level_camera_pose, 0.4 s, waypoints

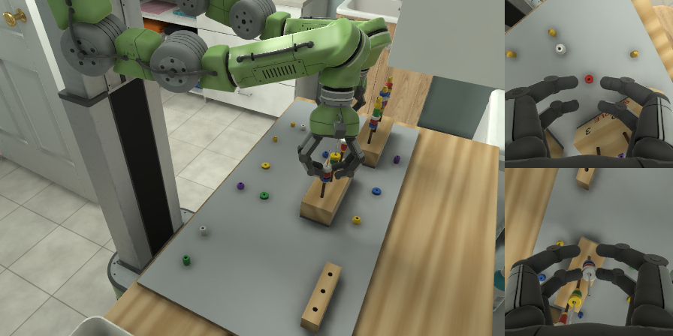R 154 504 578, -2 96 -26, -100 0 5, 18, tips 18 -18 131, 18 17 131, -18 16 130, -18 -17 130. L 233 560 903, -13 96 26, 89 1 45, 26, tips 18 21 131, 18 -21 130, -18 -21 131, -18 20 130. Base. Camera 649, 0 64 77, 100 0 0
R539626395498596474400500505018t500500500i500500500m500500500r500500500 L558640476487596526589501545026t500500500i500500500m500500500r500500500 B500500500

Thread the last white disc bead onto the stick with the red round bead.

R539626395498596474400500505026t500497500i500504500m500504499r500497499
